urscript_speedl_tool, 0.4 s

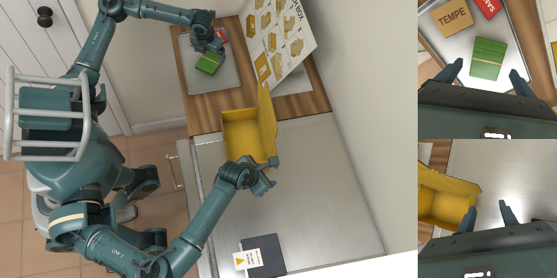R 135 1106 428, 48 82 31, 53 0 -85, 50. L -35 1191 947, 8 98 16, 86 1 -51, 102. Base. Camera 1262, -3 89 45, 100 3 0

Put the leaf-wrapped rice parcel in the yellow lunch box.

speedl(in_tool([0.000, 0.000, 0.000, 0.00, 0.00, 0.00]), a=5) # right
rq_move(140) # right
speedl(in_tool([-0.007, 0.001, 0.102, 0.00, 0.00, 0.01]), a=5) # left
rq_move(19) # left
set_base([0.000, 0.000, 0.000])
